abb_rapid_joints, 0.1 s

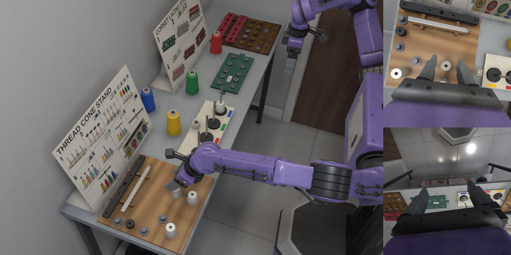R joints 152 50 63 112 -5 -122 98, 379 -191 259, 0 0 -100, 0 100 0, 94. L joints 141 34 20 89 115 39 10, 662 315 99, 54 -5 -84, -10 -99 -1, 49. Torso joints 584. Base. Camera 405 960 1131, 19 -64 -75, -96 -29 0
T_ROB_R: MoveAbsJ [152.3,49.9,63.2,112.0,-4.5,-122.3,98.2], vmax, fine, tool0;
T_ROB_R: g_MoveTo 94.0;
T_ROB_L: MoveAbsJ [141.3,34.0,20.2,88.5,114.5,38.9,9.5], vmax, fine, tool0;
T_ROB_L: g_MoveTo 49.4;
Set_torso [584.4];
Set_base [0.0,0.0,0.0];

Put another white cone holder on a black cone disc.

T_ROB_L: MoveAbsJ [141.0,34.1,20.1,88.8,114.4,38.2,10.1], vmax, fine, tool0;
